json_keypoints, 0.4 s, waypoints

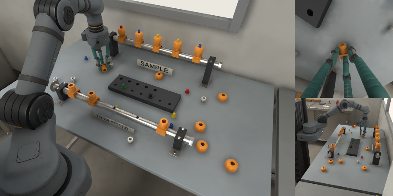R 623 207 24, 0 1 -100, -97 22 0, 32. Base. Camera -3 -333 600, 64 30 -71, 43 -90 1
{"arm": {"points": [623.0, 206.7, 144.1, 648.0, 201.7, 24.0, 597.6, 213.3, 24.2]}, "base": [0.0, 0.0, 0.000]}

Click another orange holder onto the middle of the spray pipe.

{"arm": {"points": [621.2, 206.3, 151.0, 644.7, 203.1, 30.9, 597.1, 211.0, 31.1]}}
